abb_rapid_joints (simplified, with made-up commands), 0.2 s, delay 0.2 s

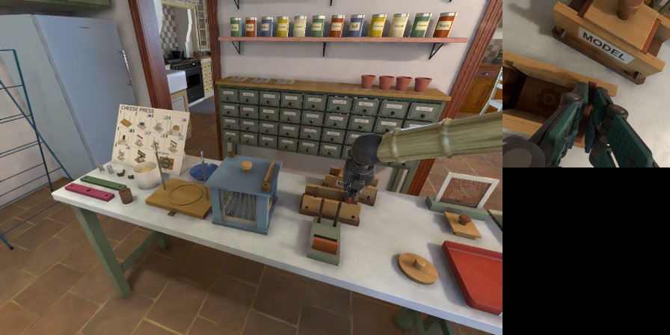R joints 134 38 36 108 89 50 75, 817 -262 109, 44 -9 -89, -21 -98 0, 9. Torso joints 508. Base. Camera 140 9 581, 86 10 -51, 11 -99 0
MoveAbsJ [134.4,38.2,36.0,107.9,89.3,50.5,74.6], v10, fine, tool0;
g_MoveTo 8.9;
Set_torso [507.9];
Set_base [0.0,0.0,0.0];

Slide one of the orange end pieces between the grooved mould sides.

MoveAbsJ [132.7,37.8,35.2,108.2,86.7,48.9,76.8], v60, fine, tool0;
g_MoveTo 0.1;
Set_base [0.2,0.0,0.0];
